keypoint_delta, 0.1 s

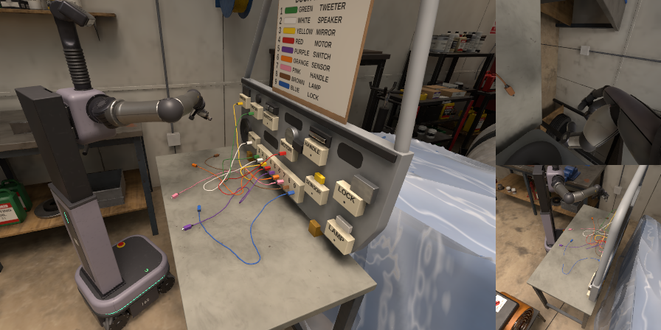R -196 443 1311, 63 72 29, -56 17 81, 16, tips 14 20 91, 14 59 92, 5 37 62, -8 34 55. Base. Camera 673, 1 48 88, 100 -3 0

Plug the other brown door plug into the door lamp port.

R473552476489505525479498529t500500500i500500500m500500500r500500500 B500500500
